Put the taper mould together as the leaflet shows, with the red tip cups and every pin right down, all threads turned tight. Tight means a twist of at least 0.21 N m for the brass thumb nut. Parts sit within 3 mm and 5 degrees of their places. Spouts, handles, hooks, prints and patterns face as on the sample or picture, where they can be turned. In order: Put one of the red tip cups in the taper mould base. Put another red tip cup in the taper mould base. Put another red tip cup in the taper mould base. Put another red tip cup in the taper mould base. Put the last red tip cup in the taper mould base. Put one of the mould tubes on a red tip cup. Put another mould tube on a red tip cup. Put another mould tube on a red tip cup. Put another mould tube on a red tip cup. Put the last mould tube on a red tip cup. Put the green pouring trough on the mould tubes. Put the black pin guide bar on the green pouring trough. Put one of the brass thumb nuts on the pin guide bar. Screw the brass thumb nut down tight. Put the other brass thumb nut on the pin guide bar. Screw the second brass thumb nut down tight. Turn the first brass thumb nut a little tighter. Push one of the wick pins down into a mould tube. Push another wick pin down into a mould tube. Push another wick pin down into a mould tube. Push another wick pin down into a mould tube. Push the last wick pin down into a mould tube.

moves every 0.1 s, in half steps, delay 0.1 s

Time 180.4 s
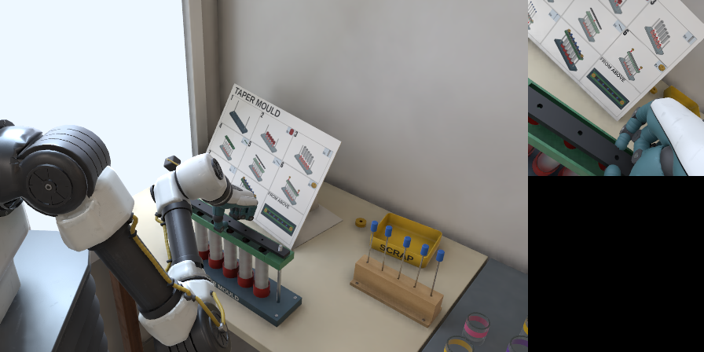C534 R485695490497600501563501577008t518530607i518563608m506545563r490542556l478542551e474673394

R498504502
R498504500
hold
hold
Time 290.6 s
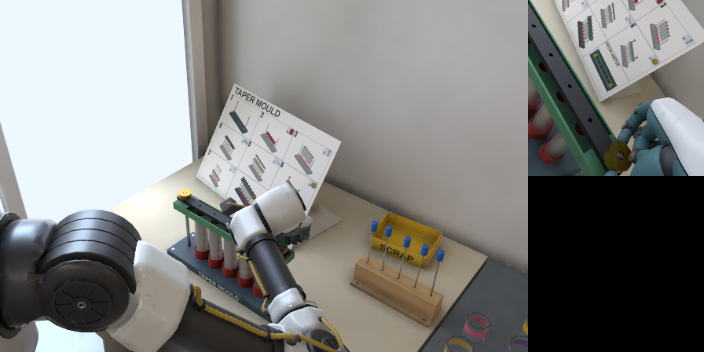C534 R512694467501600499506501600017t517524607i517569608m507544571r490540562l479539556e523647364

R498496502500414502500
R498496500500418502500
R494496501500418502500
R490496497498414502500i501497499
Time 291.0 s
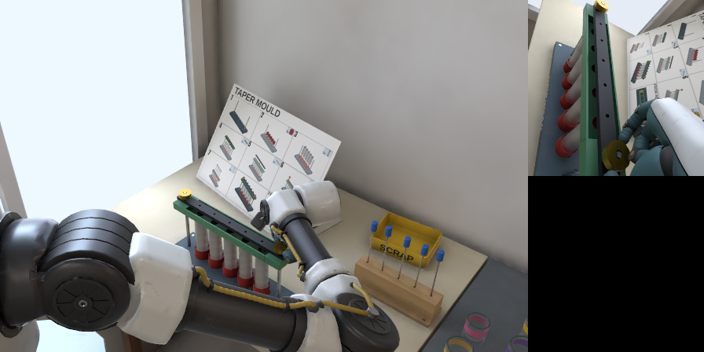C534 R514694468501600500452501588018t517524607i516572609m507544571r490540564l479539558e527639369

R485498496498410502500
R490496497500404500500i500498499m500500501
R494496499500398502500t500504500i500495500m500500503r500500502l500500502
R496496500500412502500t500510500
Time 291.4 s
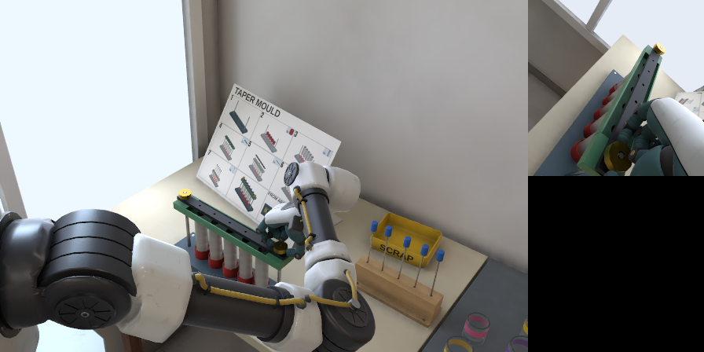C534 R512694468501600500411501546016t517525607i517568607m507544572r490540564l479539558e518647385

R498496500500436500500i500498501
R498496500500480500500t499500499i500499499
R498498498500518498500t500501497i501495497m500500497r500500498l501501498
R498498498498560498500t499504497i501493497r500500497
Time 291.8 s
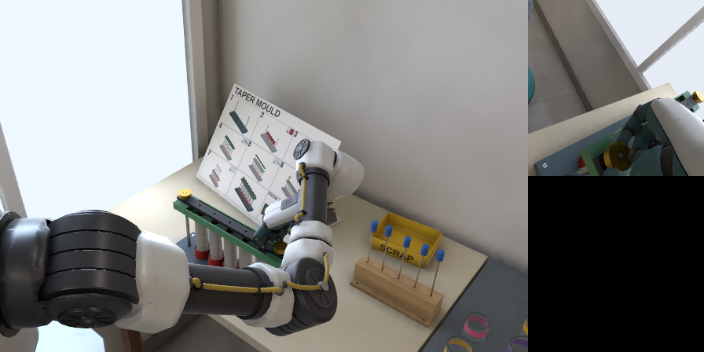C534 R512694468499600500401499514013t518527607i517567608m507544574r490540566l478539559e513648392

R502498498500588498500t500505498i501495498m500500497r500500497l501501497
R502496498500600500500t501506498i501494498m500500497r500500497
R500496496502596500500m500500497r500500497l500500498
R500496498500590500500t501506498m500500497r500500497l500500498
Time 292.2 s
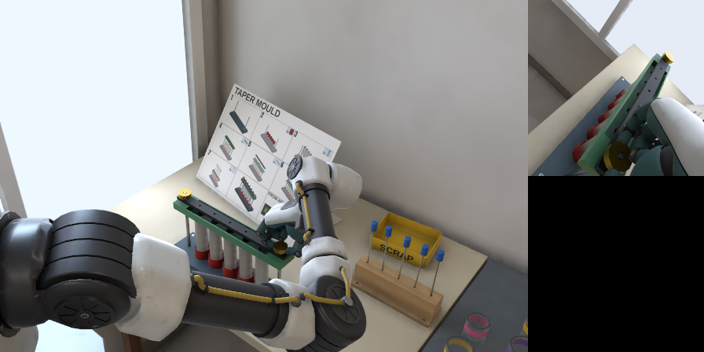C534 R512694468501600499423501564012t517527606i518565607m507544570r490540562l479540556e524643374

R498496498502586500500m500500497r500500497l500500498
R498496500502584500500
R496496498502582500500m500500497r500501497l500501498
R496498498500586500500
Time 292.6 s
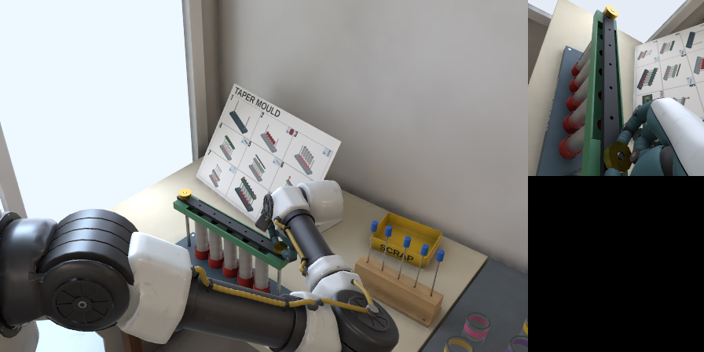C534 R512694468500600500469501595012t517528606i518565607m507544566r490540559l479540554e527641365

R496498500500592500500m500500497l500501498
R498496500500600498500
R498496500500608498500m500501498r499501499l500501499
R498498500500612498500
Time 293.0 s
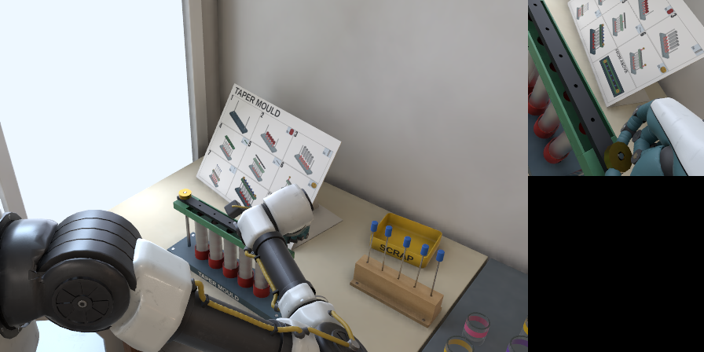C534 R512694467499600500528500596012t517528606i518566607m507544563r490541557l478541552e513659365

R498498500500614498500
R498498500498614498500r500502499
R496498500498606498500t501504499i501496499r500501500
R496496500498582498500t500501500i500499500r500499500
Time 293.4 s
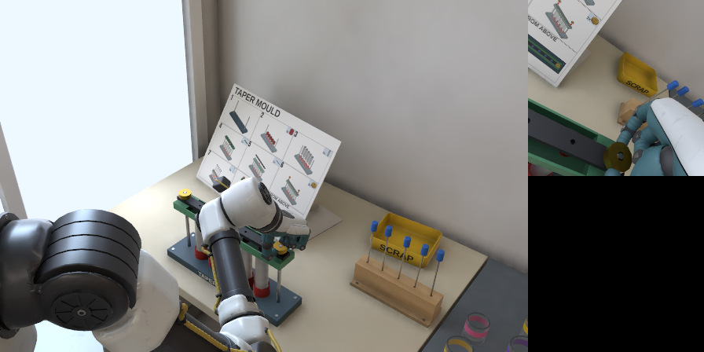C534 R512694467499600501585500552012t517528607i518565607m507545562r490543556l478542551e488673379

R496496500498556498500t500499500i500502500
R498498500496528500500t500496501i499503500
Rt501497500
R498498500498502500500
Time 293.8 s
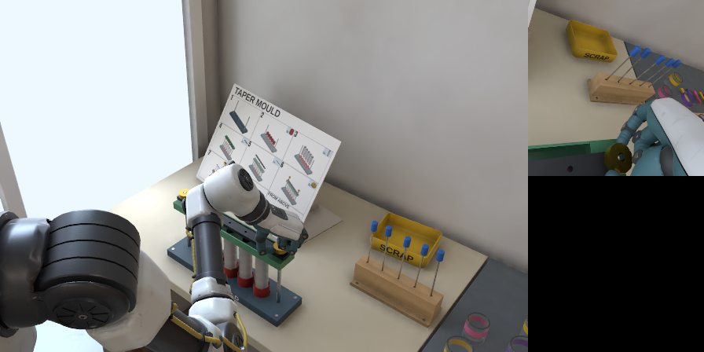C534 R512694467500600500598500521016t516525607i517568608m507545562r490541556l478542551e482673386

Rt500500499
R496496498t500499499i500501499
R496494498500488500500
R498494496500472500500i500501500m500499503r500499502l500499502
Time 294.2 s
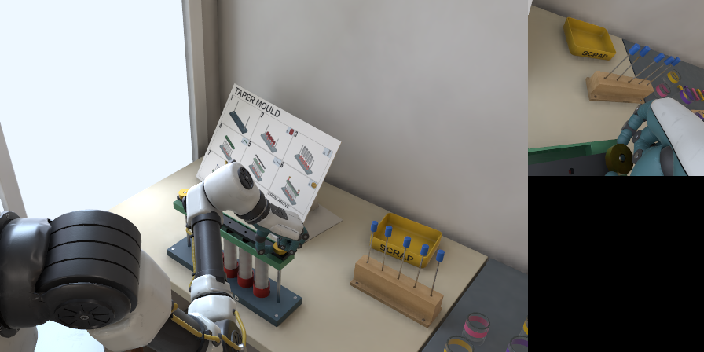C534 R512694467500600500598500521018t516523606i517569607m507545562r490541556l478542551e482673386

R500494496500444500500m500498507r500499506l500499503
R500496498500414500500i500501500m500499509r500499505l501498505
R500496500500392500500i500501500l500499503
R500496500500384500500m499500505r500500502l500500503
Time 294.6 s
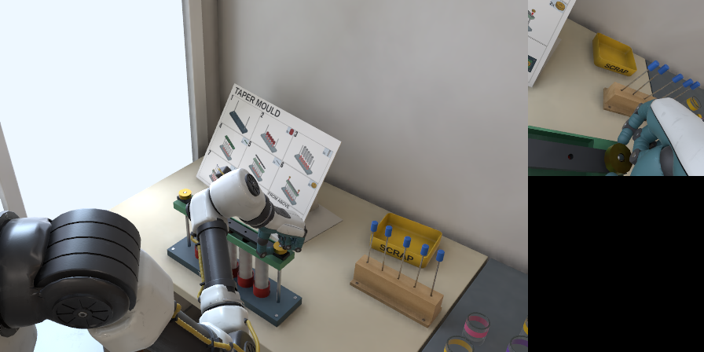C534 R512694467500600500581500559018t516523606i517570607m507543570r490540561l478540555e495670374

R498496500500382500500r500500502l500500502
R496496500500384502500m500500502r500500502
R494496501500392502500r500500502l500500501
R494494501500404502500r500500502
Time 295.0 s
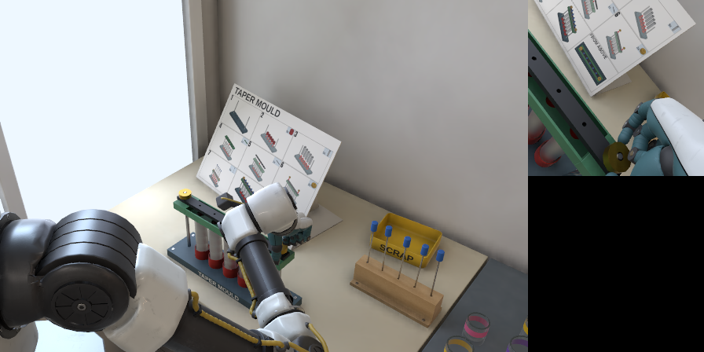C534 R513694467501600499517501599019t516523606i517571607m506543574r490540564l478540558e521650364

R496496502500414502500r500500502l501500501
R498496502500418502500
R500496504500420502500
R498496502500420502500l500499501
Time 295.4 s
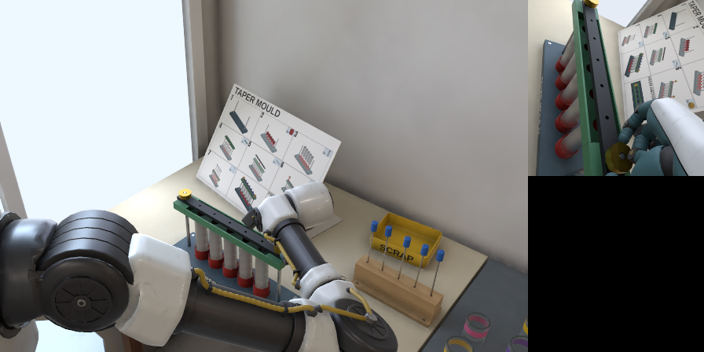C534 R512694468501600499461501592019t516523606i517571607m506543574r490540566l479540559e528639367

R498496502500416502500
R496496500500410502500
R494496501500416500500
R494496501500432500500
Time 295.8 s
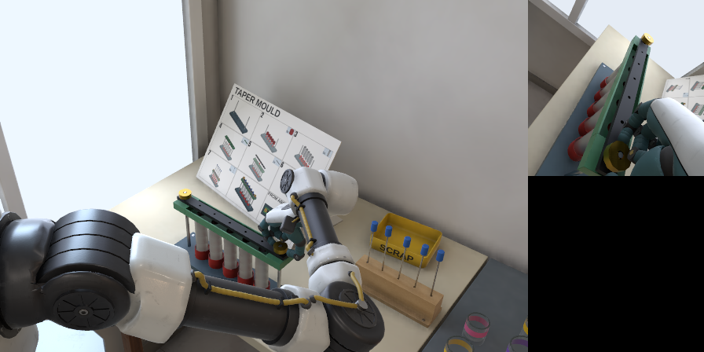C534 R512693468500600500418500558019t516523606i517571607m506543574r490540566l478539559e521645380

R494496499500458500500
R498496498500480500500
hold
hold
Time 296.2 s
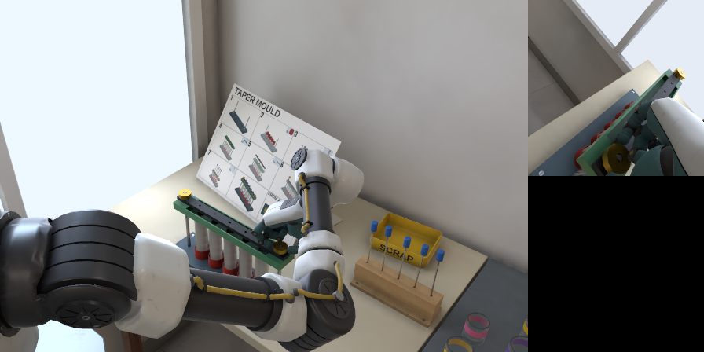C534 R512693468500600500406500535019t516523606i517571607m506543574r490540566l478539559e517647386

hold
hold
hold
R498496496500504500500t500502500i500499500
R498496496500506500500t501505499i501495499m500500498r500501498l501500498
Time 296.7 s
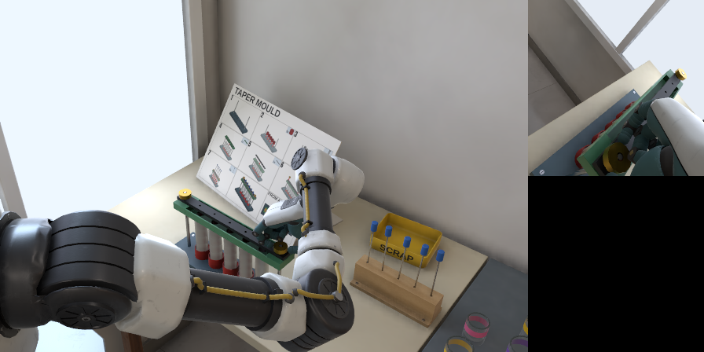C534 R512693468500600500406500535019t516523606i517571607m506543574r490540566l478539559e517647385

Rt501505500i500495500m499500500r500501500l501500500
Ri500496500m500500501r500500501
Rt500499500i500499500m500500501r500500501l500500501
Rt500505498i501494498m500500498r500500498l500500499
R496498498t501510496i502489495m500500497r500500497l500500497
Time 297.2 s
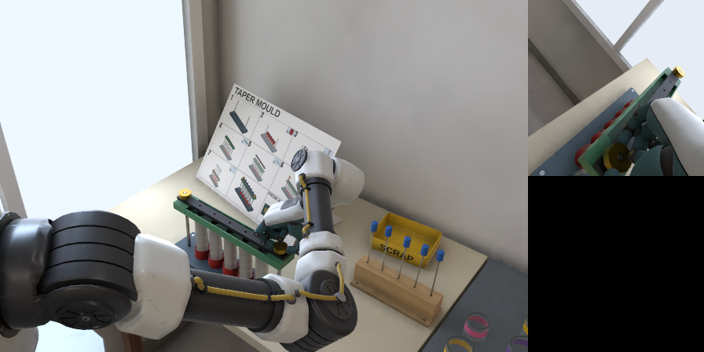C534 R512693468500600500407500537013t517527606i517566607m506543573r490540565l479539559e518647385

R496498498500502500500t501512495i502488494m500500497r500500497
R498498498500510500500t501513495i502487494m500500497r500500497l501500497
R498496498500522500500t501514495m500500497r500500497
R500496498500540498500m500500497r500500497l501501498
R500496498500554498500m500500497r500500497l500500498
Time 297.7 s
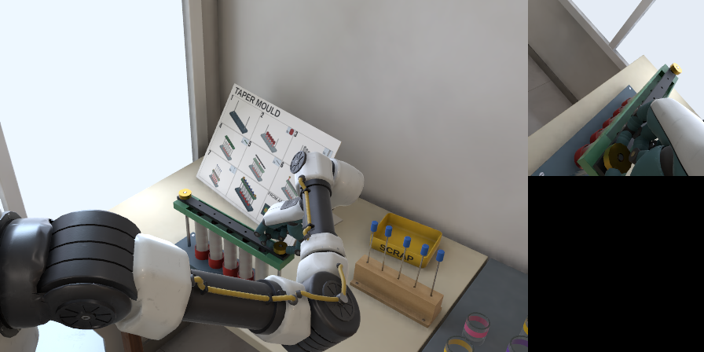C534 R512693468500600500411500546011t517528606i518565607m506543569r490540561l479539555e520645380

R500498498500562498500
R500498498500564500500m500500497r500501497l500500498
R500498498500564500500
R500498498500562498500
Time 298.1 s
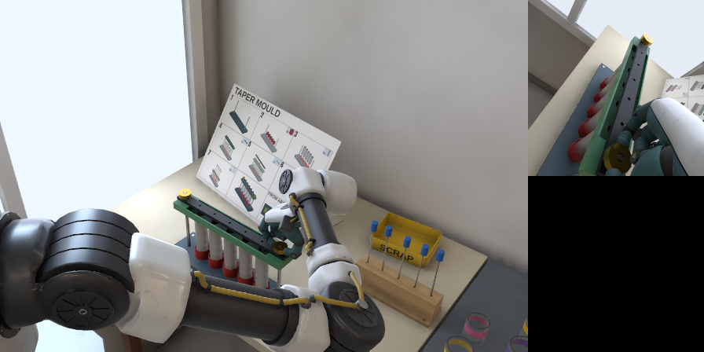C534 R512693468500600500436500577011t516528606i517566607m506543565r490540558l479540553e527640370

R500498498500562498500t503513494m500501498r499501499l500501499
R500498498500562500500
R500498498500564500500
R500496498500564500500m500501499r500502499l500501499
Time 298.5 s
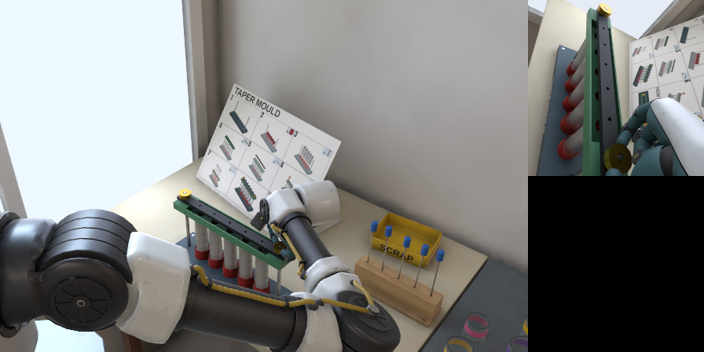C534 R512693468500600500471500596012t516528606i517566607m506544563r490541557l478541552e527640365

R500496498500566500500
R500496498500566500500
R500498496500564498500
R500498496500562498500
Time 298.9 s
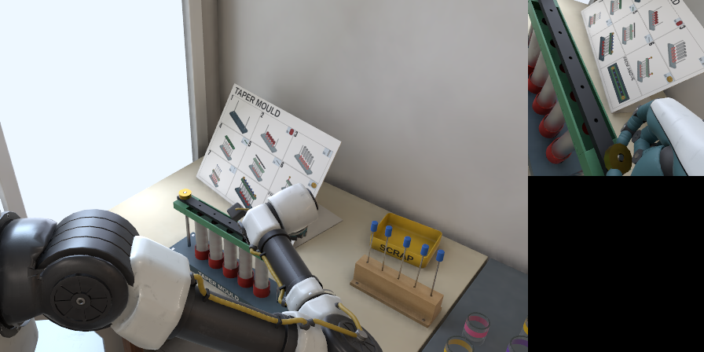C534 R512693468500600500513500599012t515528606i517566608m506545562r490543556l478542551e520652363

R500498496498550500500
R500496496498536500500
R502496496498526500500
R502496496498522498500
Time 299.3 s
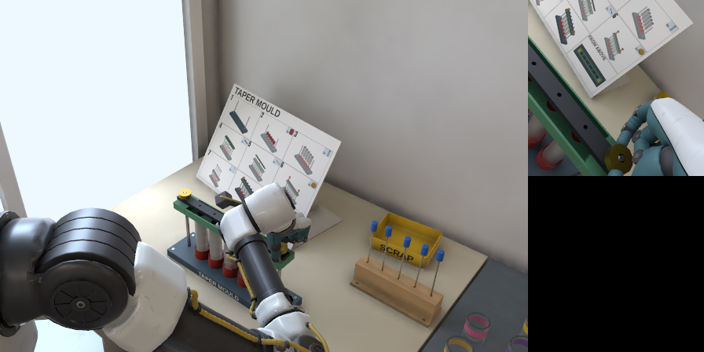C534 R512693468500600501541500591012t513528606i517566608m506545562r490543556l478542551e511661366

R498496498500498500500
R498496498500490500500t507513494
hold
hold
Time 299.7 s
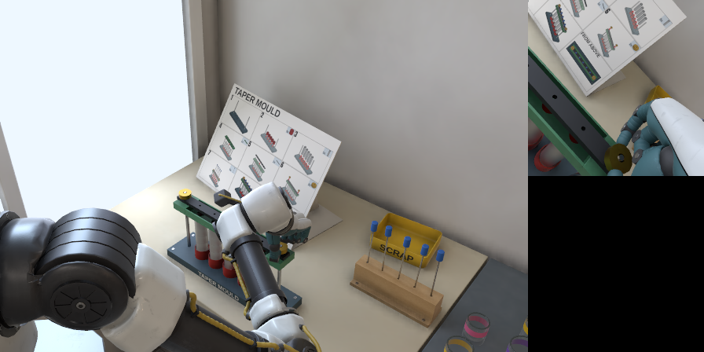C534 R512693468500600501541499591012t515528606i517566608m506545562r490543556l478542551e511660365

hold
Rt504510496i502489496
Rt502504499i501496499
Rt500499500i500501500
Rt499496501i499503500
Rt500495500i499505499
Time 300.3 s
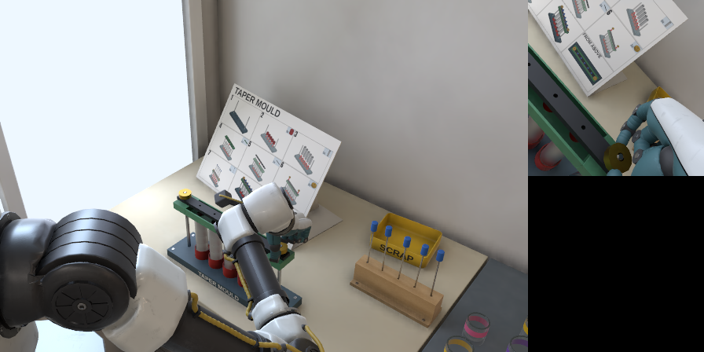C534 R512693467500600501541499591015t514526607i517568608m506545562r490543556l478542551e511660366

R498496500t501494500i499506499m500499505r500498504l500499504
Rt502497499i500504500m500498507r500499503l500499503
Rm500499508r500498507l501498506
Rt501500500i500500501m500500506r500499504l500499503
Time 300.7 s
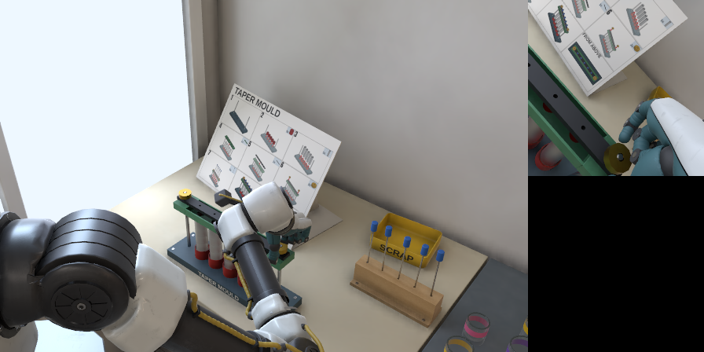C534 R512693467500600501542500591022t516521606i517573607m506543569r490541560l478540555e511660366

Ri500499500m500500504r500500504l500500503
Rm500500503r500500502l500500502
Rr500500502
Rr500500502
Rr500500502l501500501
R496488500500498500500r500499501
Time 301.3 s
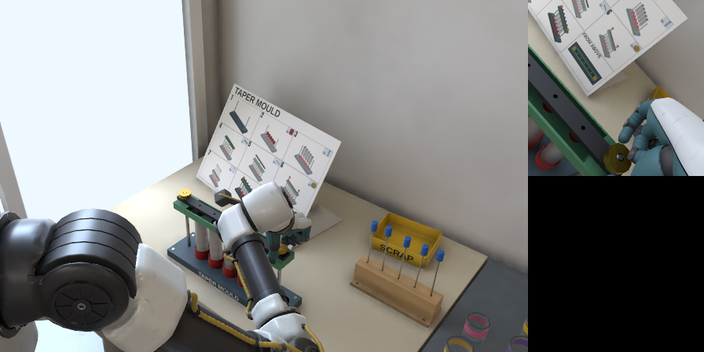C534 R512693467500600501542500591021t516521606i517572608m506544574r490541565l478539559e511660366

R494470503
R483460512500488500500t500499500i499501500
R467466526500476500500
R454480537500464500500i500501500
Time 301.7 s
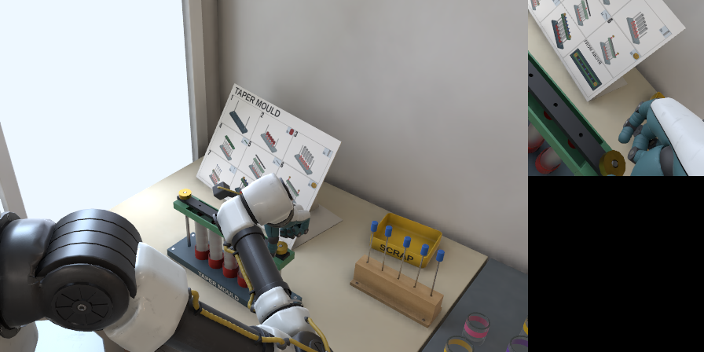C534 R509688469500600501535500594022t516521606i516573608m506544574r490540566l479539559e512659368

R447488544500458500500
R445490547500456500500
R445490547500458500500
R445492545500458500500
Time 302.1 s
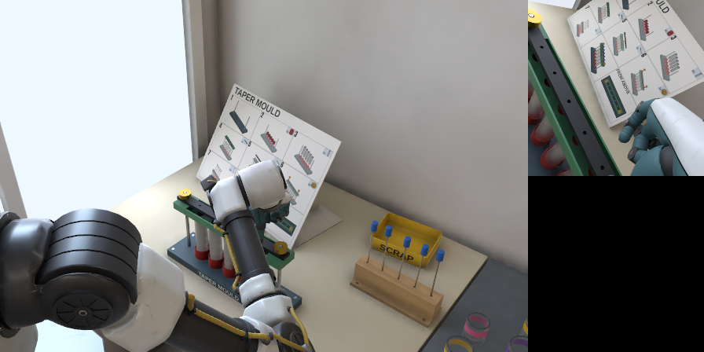C534 R499686478499600500508500600023t516520606i517573608m506544574r490540566l479540559e503664378

R445494545502458500500
R445494545502458500500
R445494545500458500500
R445496545500456500500
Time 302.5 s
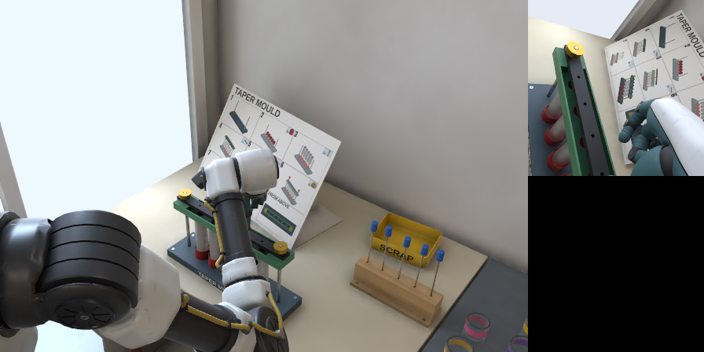C534 R489685487500600500480500598023t516520606i517573608m506544574r490540566l479540559e494666389

R445498545500456500500
R445496545502458500500
R446496542500458500500
R446496542500458500500
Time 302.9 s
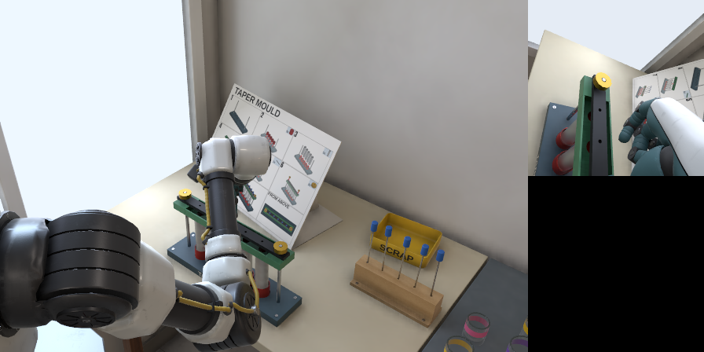C534 R479686496499600500453500588023t516520606i517573608m506544574r490540566l479540559e484664401

R446496542500458500500
R444496543502458500500
R446496542502458500500
R447496544502458500500
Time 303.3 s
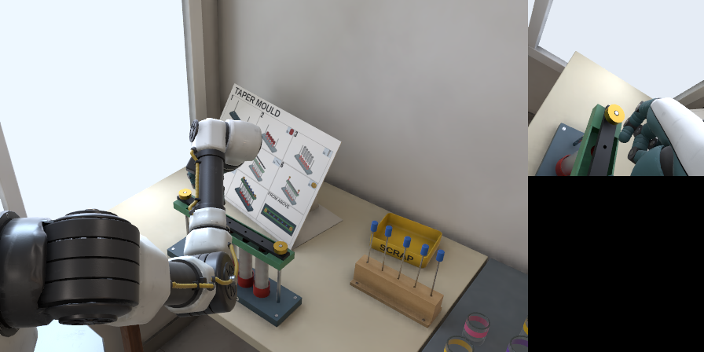C534 R469686504499600500430500571023t516520606i517573608m506544574r490540566l479540559e475657413

R447496544500458500500
R450498540500460498500
R457500531500464498500
R470504520502472500500
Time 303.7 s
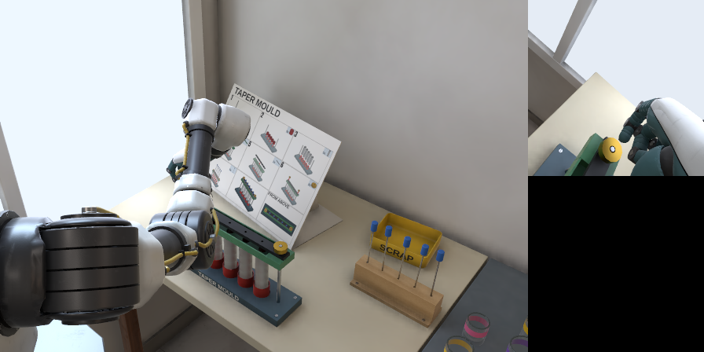C534 R460686512500600499414501550023t516520606i517573608m506544574r490540566l479540559e467645426

R483508510502480500500
R494508501500488500500
R498504498500494500500
hold
